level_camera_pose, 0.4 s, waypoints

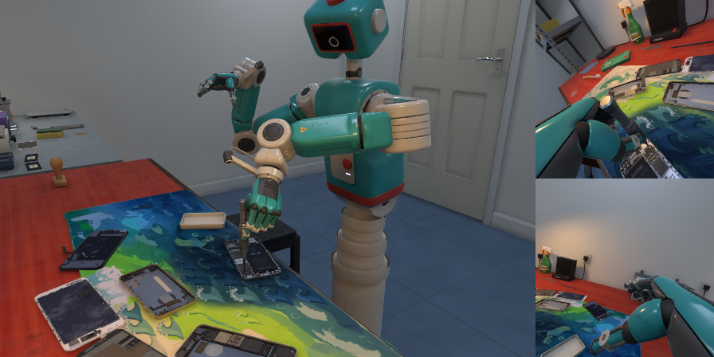R -112 110 934, -4 60 -80, -86 -43 -28, 63, tips 10 -8 81, 14 69 82, 3 70 83, -8 70 80, -19 69 68. L -37 276 567, -40 91 -9, -16 3 99, 5, tips 10 -19 82, 11 -39 83, 4 -30 43, -6 -28 37, -14 -27 35. Camera 1108, 0 31 95, 100 1 0
R472528483496560420414457472063t500500500i500500500m500500500r500500500l500500500 L491569392460591491484503599005t500500500i500500500m500500500r500500500l500500500

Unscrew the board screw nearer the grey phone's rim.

R472528483495560420414457472063 L491569392465591479455504589000t502491497i501509497
